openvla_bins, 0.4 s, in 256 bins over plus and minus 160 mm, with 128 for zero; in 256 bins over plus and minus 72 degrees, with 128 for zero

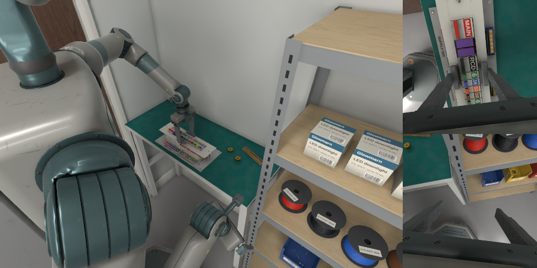R 117 322 767, 39 44 81, 51 63 -58, 128. L -82 13 1219, 4 75 65, 66 -51 55, 83. Base. Camera 883, -5 -75 -66

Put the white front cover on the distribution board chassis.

128 128 128 128 128 128 255 128 132 131 128 128 128 143 128 128 128
